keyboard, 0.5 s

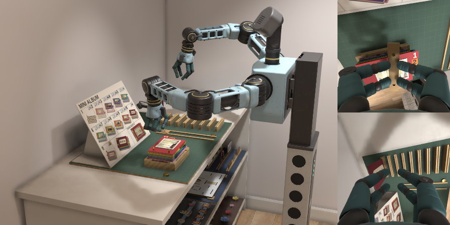R 68 592 2377, -17 98 11, 83 20 -52, 16, tips 19 -16 131, 19 16 131, -19 16 131, -19 -16 131. L -50 718 1890, 9 98 15, 52 -17 84, 9, tips 19 12 109, 19 -13 109, -19 -12 109, -19 13 109. Base. Camera 1669, 0 32 95, 100 0 0

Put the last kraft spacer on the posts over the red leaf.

R> x1 L> x9 B 6 1 10.6
